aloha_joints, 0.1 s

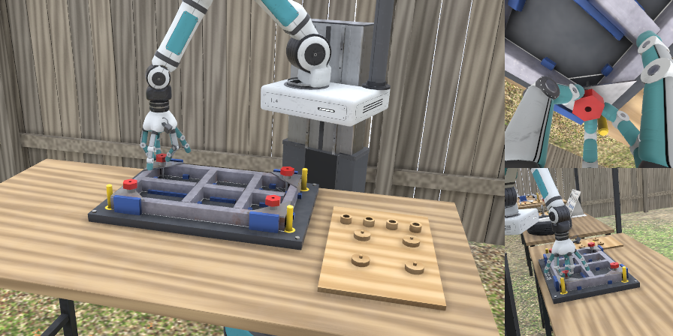R joints 40 35 115 0 30 44, 422 -300 72, 0 0 -100, 10 -99 0, 31, tips 0 -23 145, 89 -29 145, 14 18 145, -12 21 146, -94 -31 144. Torso joints 796. Base. Camera 1450 797 597, -76 -55 -35, -59 81 2
[0.695, 0.610, 2.013, -0.002, 0.517, 0.776, 0.19, 0.000, -0.023, 0.145, 0.089, -0.029, 0.145, 0.014, 0.018, 0.145, -0.012, 0.021, 0.146, -0.094, -0.031, 0.144, 0.796, 0.000, 0.000, 0.000]

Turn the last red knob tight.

[0.698, 0.608, 2.017, -0.002, 0.517, 1.219, 0.10, 0.000, 0.005, 0.127, 0.090, -0.029, 0.145, -0.003, 0.000, 0.130, -0.001, -0.006, 0.128, -0.093, -0.031, 0.144, 0.797, 0.000, 0.000, 0.000]
